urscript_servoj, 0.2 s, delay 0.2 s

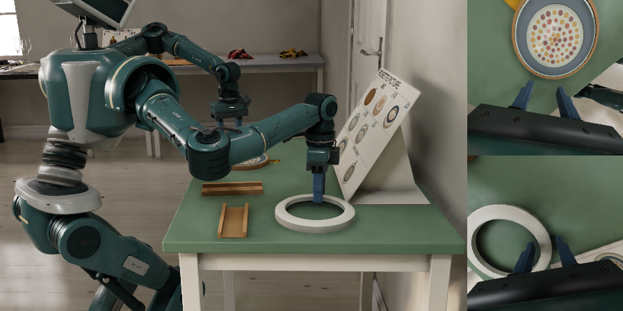R joints -40 70 50 102 -104 102 -126, 291 -563 25, -1 0 -100, 84 54 -1, 42. L joints 111 -9 -114 80 -63 69 153, 406 -111 53, 0 1 -100, -96 29 0, 46. Torso joints 245. Base. Camera -580 -1272 468, 62 72 -29, 75 -66 -4
servoj([-0.6973, 1.2140, 0.8740, 1.7874, -1.8144, 1.7727, -2.2010]) # right
rq_move(158) # right
servoj([1.9364, -0.1578, -1.9877, 1.3945, -1.1001, 1.2113, 2.6647]) # left
rq_move(148) # left
set_torso([0.245])
set_base([0.000, 0.000, 0.0000])

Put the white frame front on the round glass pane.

servoj([-0.6977, 1.2132, 0.8708, 1.7868, -1.8155, 1.7692, -2.2009]) # right
rq_move(251) # right
